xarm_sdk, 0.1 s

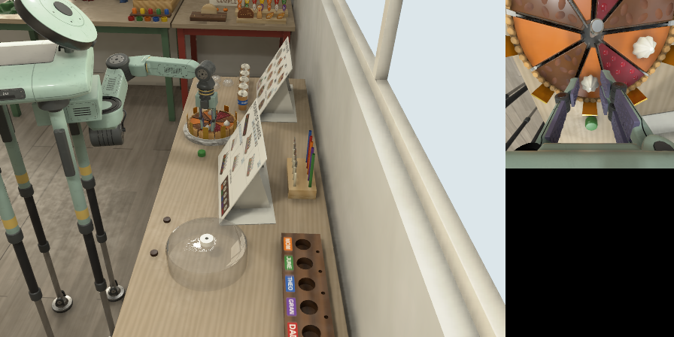R 621 199 69, 0 0 -100, 92 -39 0, 33. Base. Camera 369 -1531 1045, 21 80 -57, 97 -24 2
arm.set_servo_cartesian([620.5, 199.1, 69.2, 179.9, -0.2, 67.3])
arm.set_gripper_position(230)
base.move(0.0, 0.0, 0.0)

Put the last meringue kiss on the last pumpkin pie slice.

arm.set_servo_cartesian([621.5, 198.6, 84.2, 179.9, -0.2, 67.4])
base.move(0.1, 0.0, 0.0)
